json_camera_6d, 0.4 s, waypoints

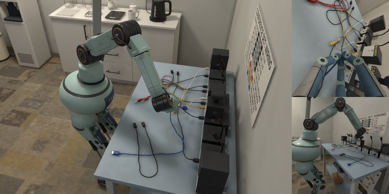R 151 41 1380, 32 6 95, 92 -24 -29, 0, tips 0 -6 148, 5 5 148, -6 5 148. Base. Camera 1027, 0 -78 -62
{"arm": {"position": [0.151, 0.041, 1.380], "rotation": [-0.212, -0.968, 0.136, 0.924, -0.244, -0.293], "gripper": 0.000, "thumb": [0.000, -0.006, 0.148], "index": [0.005, 0.005, 0.148], "middle": [-0.006, 0.005, 0.148]}, "base": [0.000, 0.000, 0.000]}

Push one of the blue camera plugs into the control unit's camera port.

{"arm": {"position": [0.091, 0.118, 1.354], "rotation": [-0.212, -0.968, 0.136, 0.924, -0.244, -0.293], "gripper": 0.016, "thumb": [0.000, 0.012, 0.137], "index": [-0.015, -0.009, 0.132], "middle": [0.016, -0.009, 0.132]}, "base": [0.000, 0.000, 0.000]}
